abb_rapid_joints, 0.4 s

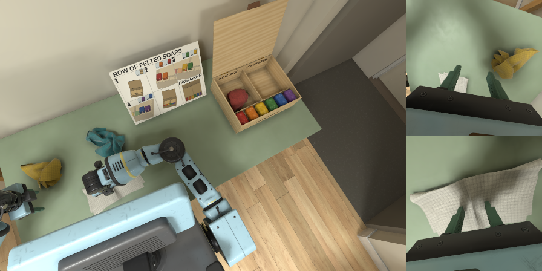R joints 123 -2 -96 87 92 -84 87, 441 95 839, 0 0 -100, 4 -100 0, 47. L joints 124 59 -75 105 -85 106 -43, 495 329 971, 1 0 -100, 100 0 1, 60. Torso joints 342. Base. Camera 229 -151 1868, 22 -23 -95, -48 -87 10
T_ROB_R: MoveAbsJ [123.2,-2.3,-96.3,86.9,92.3,-83.8,86.7], vmax, fine, tool0;
T_ROB_R: g_MoveTo 46.5;
T_ROB_L: MoveAbsJ [124.0,59.1,-75.0,104.9,-84.7,106.0,-43.3], vmax, fine, tool0;
T_ROB_L: g_MoveTo 59.6;
Set_torso [342.4];
Set_base [0.0,0.0,0.0];

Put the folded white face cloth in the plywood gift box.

T_ROB_R: MoveAbsJ [123.3,-2.2,-96.1,86.9,92.4,-84.0,86.7], vmax, fine, tool0;
T_ROB_R: g_MoveTo 86.5;
Set_base [0.0,-0.2,0.0];
